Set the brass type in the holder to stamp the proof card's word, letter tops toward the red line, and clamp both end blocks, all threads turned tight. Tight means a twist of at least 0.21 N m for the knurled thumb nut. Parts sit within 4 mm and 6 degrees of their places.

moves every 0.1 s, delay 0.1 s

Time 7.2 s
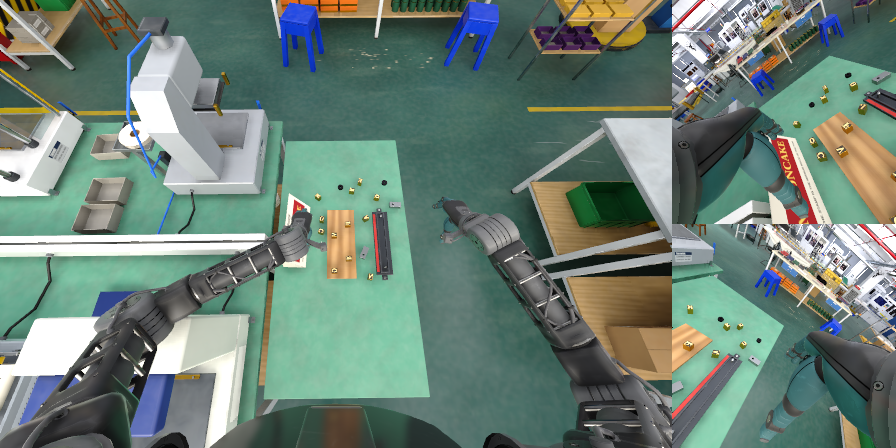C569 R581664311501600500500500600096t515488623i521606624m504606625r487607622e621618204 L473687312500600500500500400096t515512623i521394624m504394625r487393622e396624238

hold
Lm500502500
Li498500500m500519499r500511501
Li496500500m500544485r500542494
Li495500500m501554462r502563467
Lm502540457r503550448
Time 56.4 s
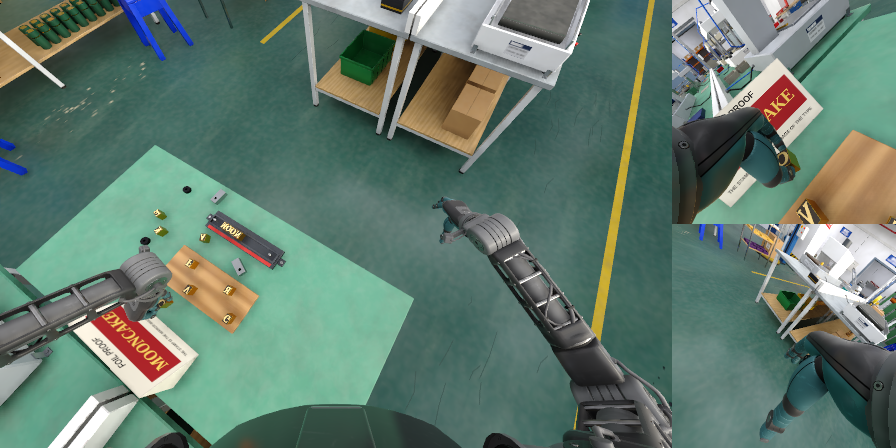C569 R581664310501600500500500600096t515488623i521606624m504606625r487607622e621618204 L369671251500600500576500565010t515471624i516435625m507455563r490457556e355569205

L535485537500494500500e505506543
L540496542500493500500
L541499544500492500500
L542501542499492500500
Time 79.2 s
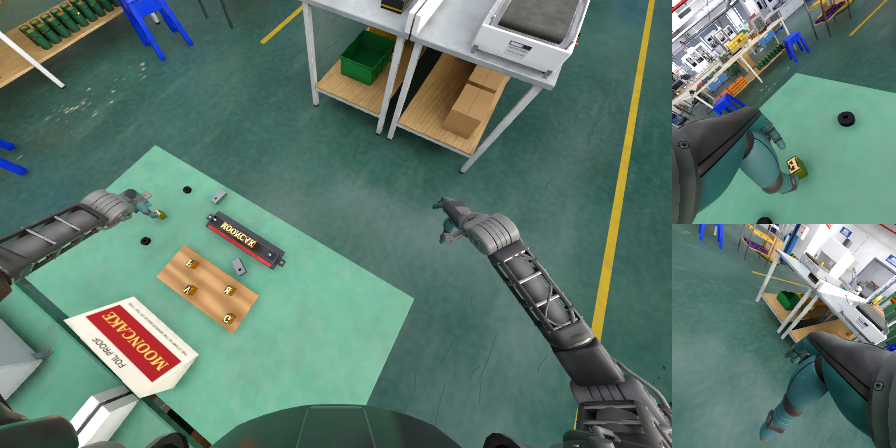C569 R581664310501600500500500600096t515488623i521606624m504606625r487607622e621618204 L337674327500600500569500428027t515483624i515424625m507456574r490460566e363574235

hold
hold
L500505500t500495500i500504500
L500510500499499500500
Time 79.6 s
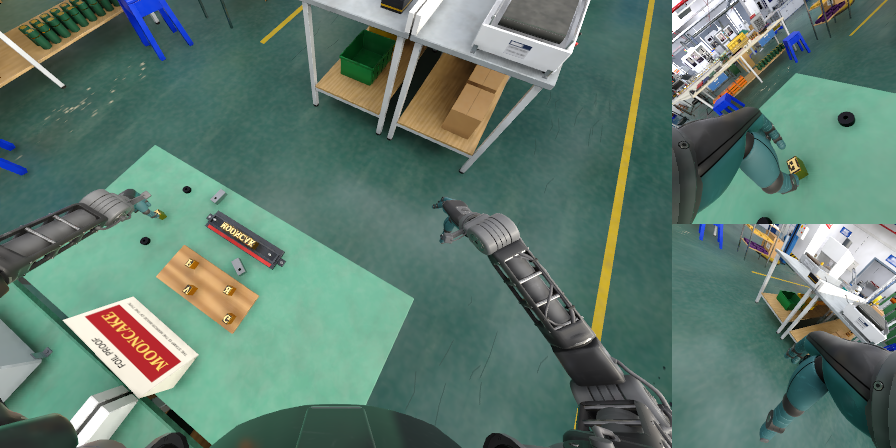C569 R581664310501600500500500600096t515488623i521606624m504606625r487607622e621618204 L337674327500600501569500428027t515483624i515424625m507456574r490460566e363573236

L501513500i500504500
L501514499t500496500i500503500
L500512499i500503500
L500508500t500497500i500503500
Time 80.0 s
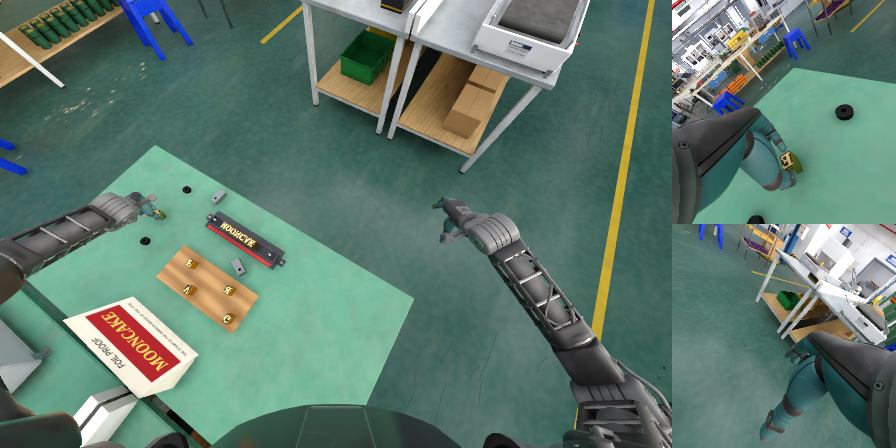C569 R581664310501600500500500600096t515488623i521606624m504606625r487607622e621618204 L337679327500600500570500428019t515477624i515429625m507456574r490460566e364575238

Lt500497500i500503500
L500501500t500496500i500503500
Li500503500
Lt500496500i500498500
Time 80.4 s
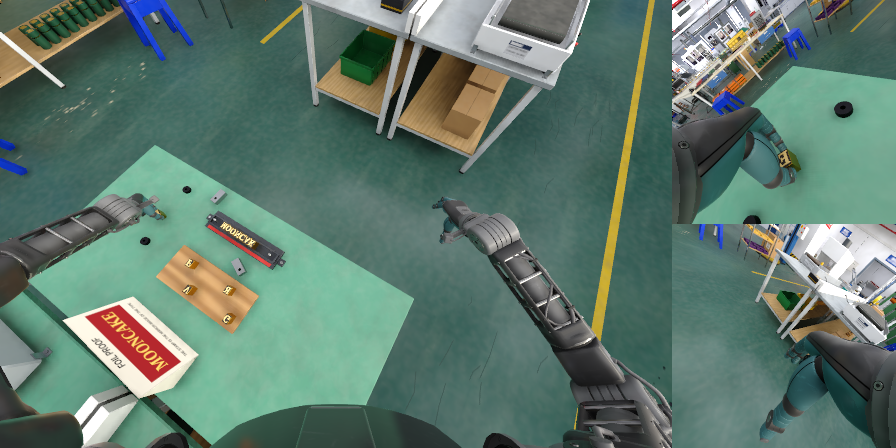C569 R581664310501600500500500600096t515488623i521606624m504606625r487607622e621618204 L337681327500600500570500428014t515473624i515432625m507456574r490460566e365576239

Lt500499500i500501500
Lt500493498i500507498m500500499r500500499
Lt501487496i502514496m500500497r500500497
Lt501485495i502515496
Lt501485496i502515496m500500497r500500497
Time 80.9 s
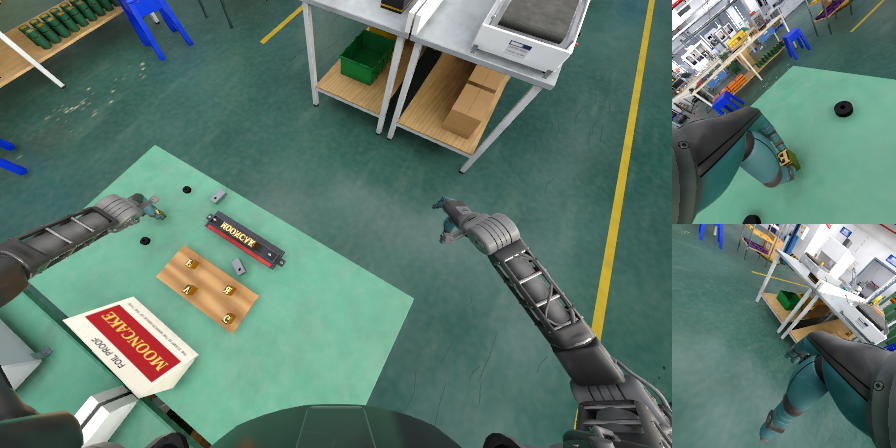C569 R581664310501600500500500600096t515488623i521606624m504606625r487607622e621618204 L337681327500600500570500428010t516470624i516434624m507456572r490460564e365576239

Lm500500497r500500497
Lm500500497
Lm500500497r500500497
hold
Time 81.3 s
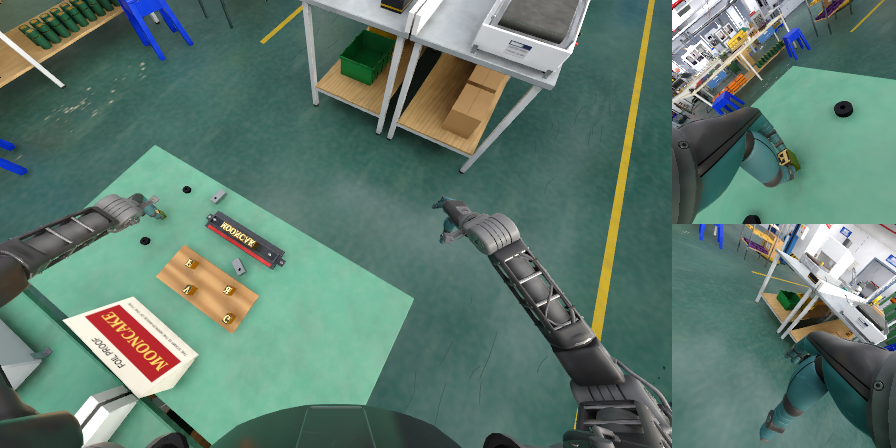C569 R581664310501600500500500600096t515488623i521606624m504606625r487607622e621618204 L337681327500600500570500428010t515470624i515434625m507456568r490460560e365576239

Lm500500497r500499497
hold
L500499500m500500497
L500491500m500499498r500499499
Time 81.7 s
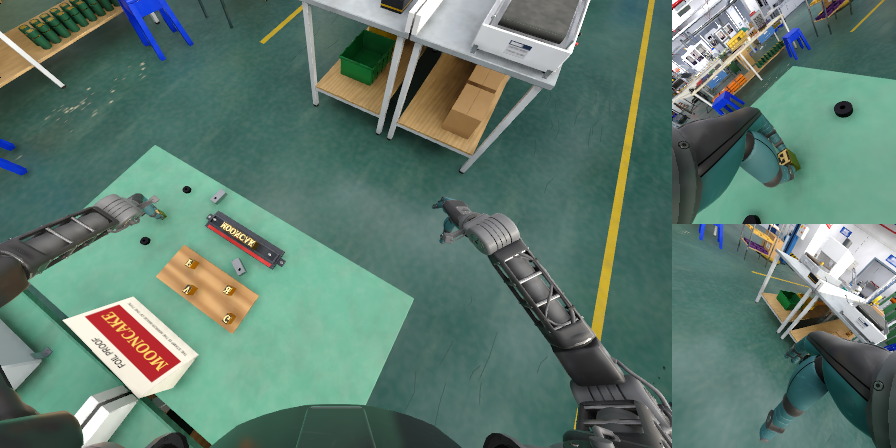C569 R581664310501600500500500600096t515488623i521606624m504606625r487607622e621618204 L337681327500600500570500428010t515470624i515434625m507456565r490459557e365576239

L500482501
L499471501
L502465500500498500500m500500499r499499499
L518466495500490500500
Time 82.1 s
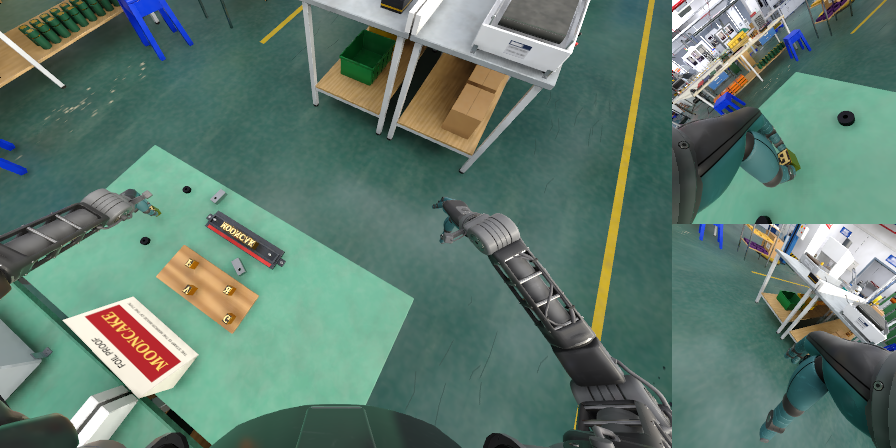C569 R581664311501600500500500600096t515488623i521606624m504606625r487607622e621618204 L337672327500600500570500429010t515470624i515434625m507455563r490458556e363573236

L535473489500481500500
L549485485500474500500
L556495482500469500500e506497515
L559500481500467500500
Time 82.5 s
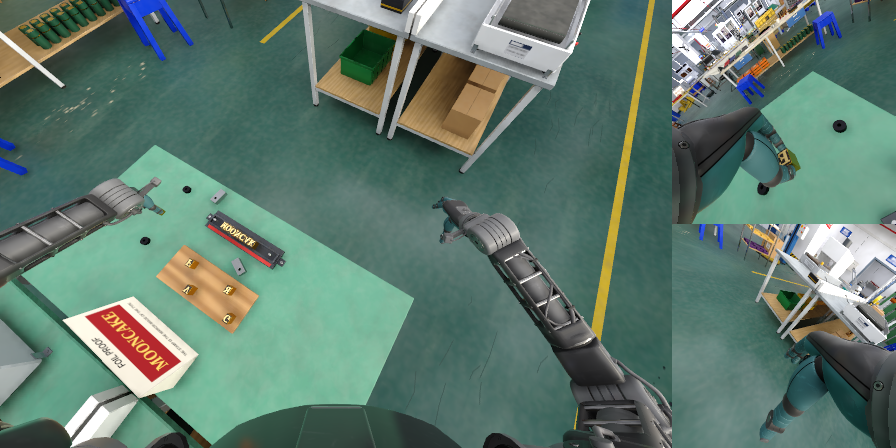C569 R581664310501600500500500600096t515488623i521606624m504606625r487607622e621618204 L353663322500600500588500453010t515470624i515434625m507455562r489457556e360569231

L559500481500467500500
L559502480499468500500
L560501481499468500500
L560501481499467500500
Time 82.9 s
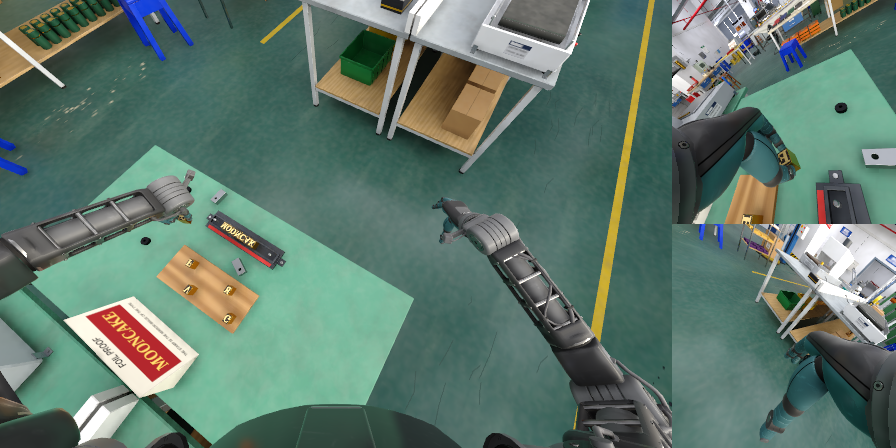C569 R581664310501600500500500600096t515488623i521606624m504606625r487607622e621618204 L377663314500600501600500498010t515470624i515434625m507455562r489457556e365570241

L560501480499467500500e524508532
L560502479499467500500e525509530
L560501480499467500500
L560501480499467500500
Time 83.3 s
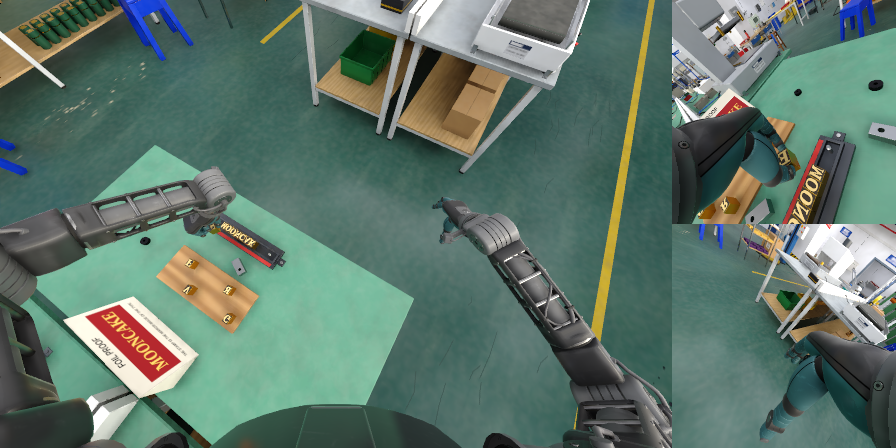C569 R581664310501600500500500600096t515488623i521606624m504606625r487607622e621618204 L403663305499600501589500545010t515470624i515434625m507455562r489457556e375573254

L559501481499467500500
L554505482499470500500
L546509484499475500500
L531517489499483499500
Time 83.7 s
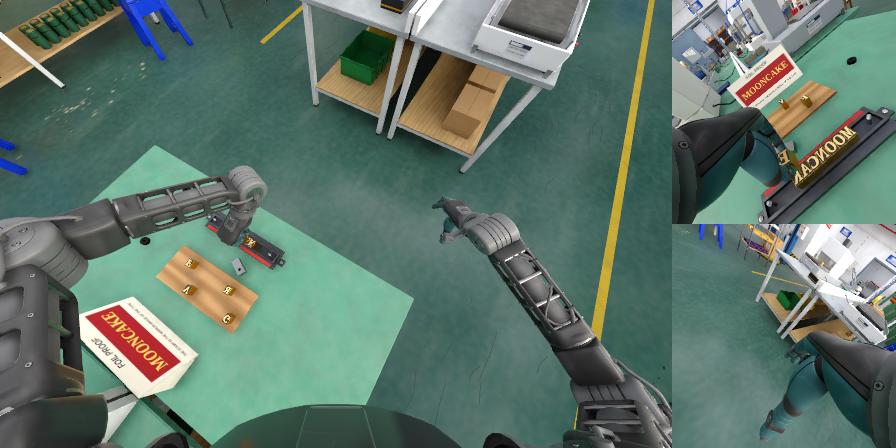C569 R581664311501600500500500600096t515488623i521606624m504606625r487607622e621618204 L426664298498600500562501579010t515470624i515434625m507455562r489457556e384580262

L516523494500491499500
L506521497500496500500
L502515499
L500508500
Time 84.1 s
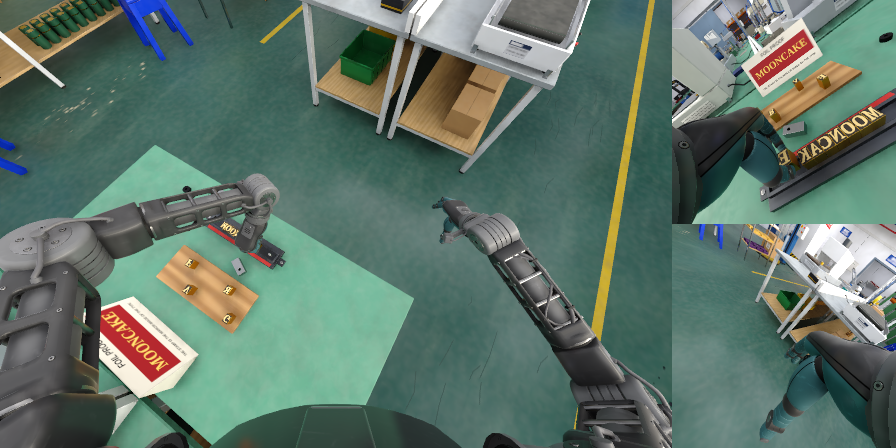C569 R581664310501600500500500600096t515488623i521606624m504606625r487607622e621618204 L432672296498600500551501586010t515470624i515434625m507455562r489457556e389586264

L500503500
hold
L500500500
hold
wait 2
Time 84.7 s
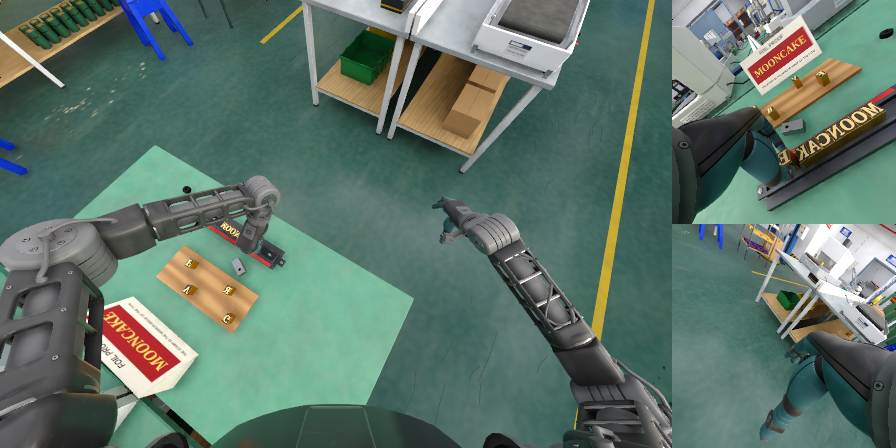C569 R581664310501600500500500600096t515488623i521606624m504606625r487607622e621618204 L433674296499600500551501586010t515470624i515434625m507455562r489457556e390587264

L498501501499500499500
L496502502498501498500
L497503501
L499504500500500500500
L499505500
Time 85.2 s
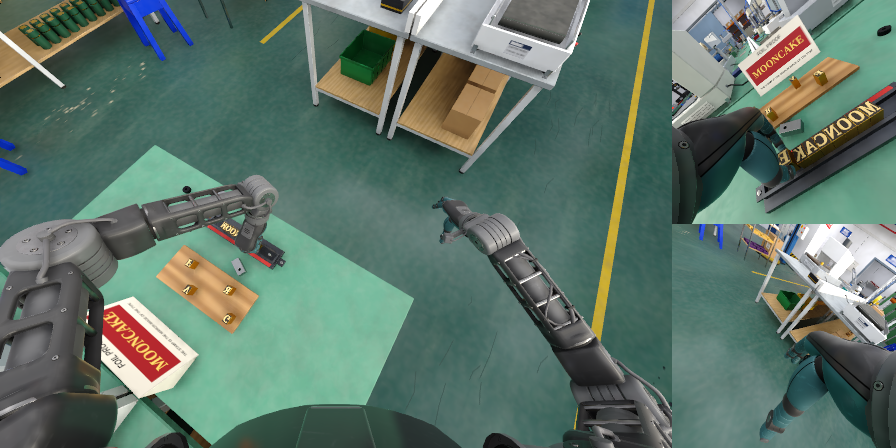C569 R581664310501600500500500600096t515488623i521606624m504606625r487607622e621618204 L432674296501600498552501585010t515470624i515434625m507455562r489457556e390587264

L499505501
L499504501
L499504501
L499504500
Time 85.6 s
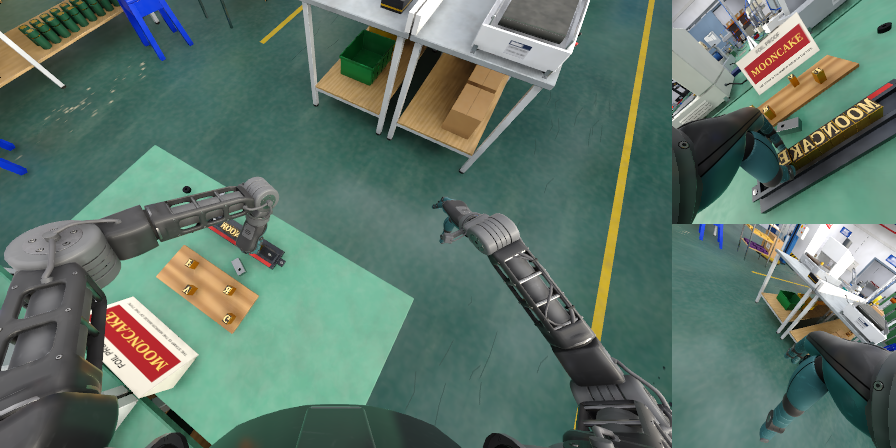C569 R581664310501600500500500600096t515488623i521606624m504606625r487607622e621618204 L431677296500600498552501586010t515470624i515434625m507455562r489457556e391588264

L500504500
hold
L500501500
hold
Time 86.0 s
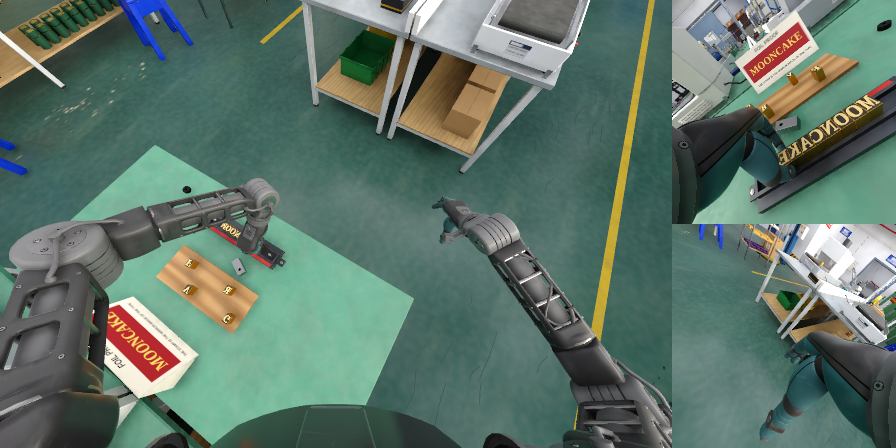C569 R581664310501600500500500600096t515488623i521606624m504606625r487607622e621618204 L431678296500600499552501586010t515470624i515434625m507455562r489457556e391589264

hold
Lt500493498i501508498
L500500500t500499500i500501500
L500499500t500502500i500498500
L500497500t500504500i500496500
L500491500t500511500i500490500m500501503r500501503
L500485501t500511500m500501507r501502506
L499482501t500507500i500495500m500501508r501503506
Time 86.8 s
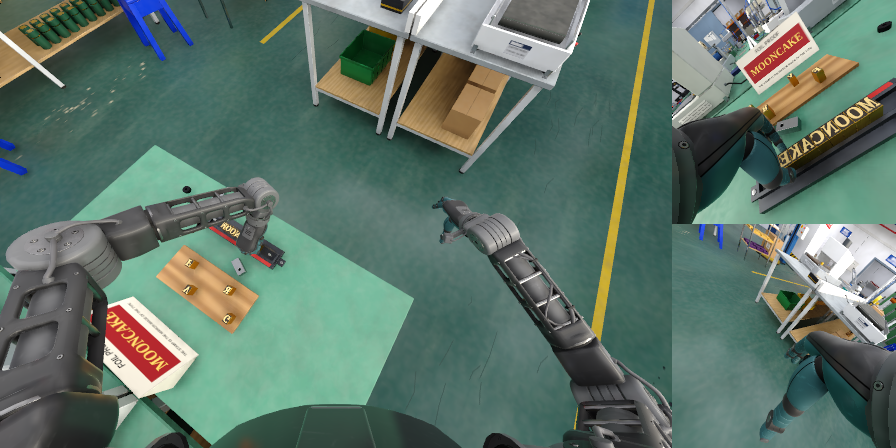C569 R581664310501600500500500600096t515488623i521606624m504606625r487607622e621618204 L431676296500600498552501586018t515475624i515429625m507456563r489458556e390588264

L500483500m499500506r500501506
L500489500m499500505r500500504e498492501
L500496500r500500503
Lm500500502r500500502
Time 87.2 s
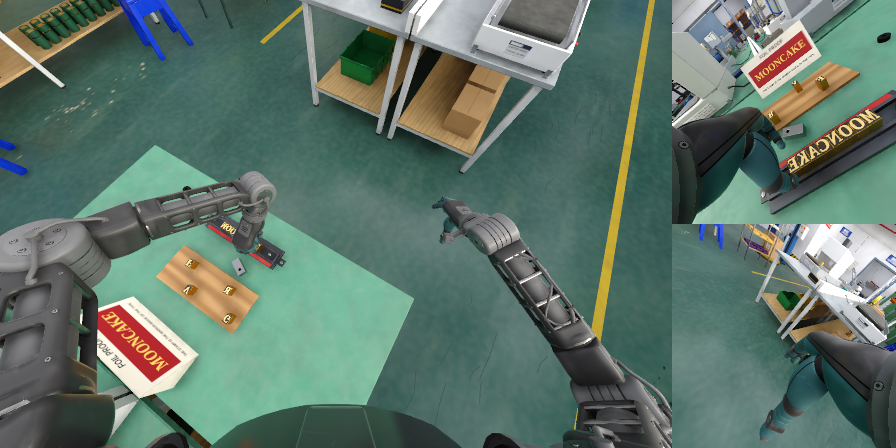C569 R581664310501600500500500600096t515488623i521606624m504606625r487607622e621618204 L431670296500600499552501586027t515482624i515423625m506457572r490460564e388585264

hold
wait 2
Lt500501500i500499500m500500501
Lt500507501i501493501m500499509
Lt500518502i504481502m499486535
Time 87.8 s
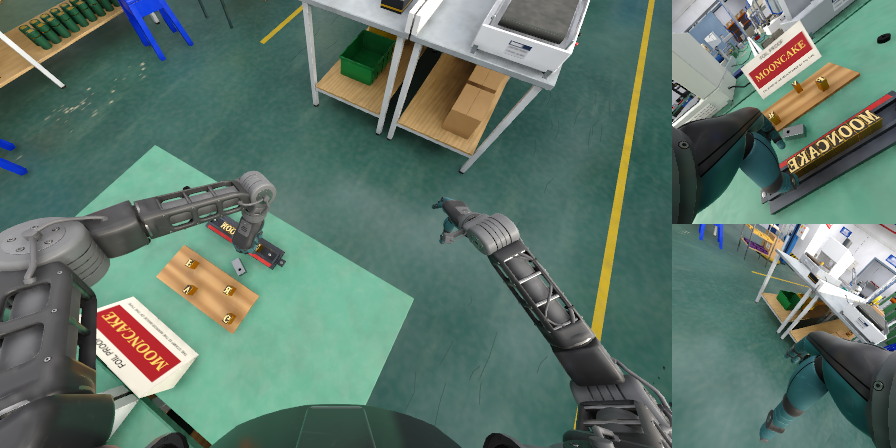C569 R581664310501600500500500600096t515488623i521606624m504606625r487607622e621618204 L431670296500600498552501586027t515483624i515423625m506457574r490460566e389584264

Lt500525500i505477500m499463547
Lt500521497i506481497m501443537
Li505490497m501457515
Lm501475502
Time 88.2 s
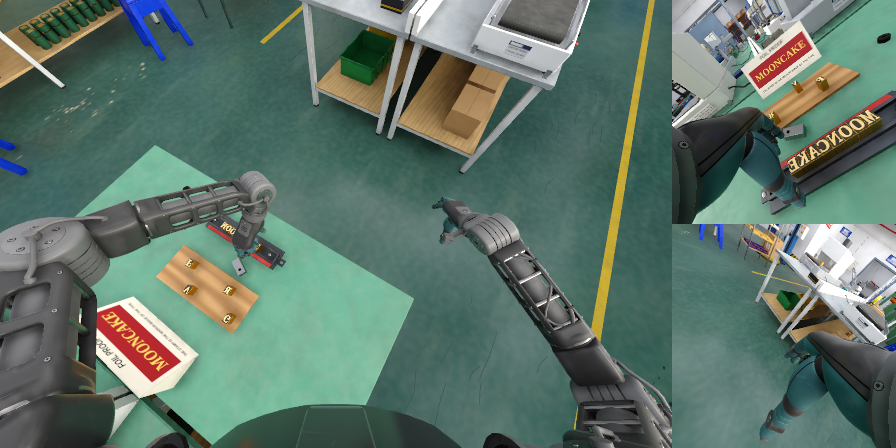C569 R581664310501600500500500600096t515488623i521606624m504606625r487607622e621618204 L431670296500600498552501586081t515507624i520399626m505421623r490460566e389584264

Li502498500m500489500
Lt500501500
hold
hold
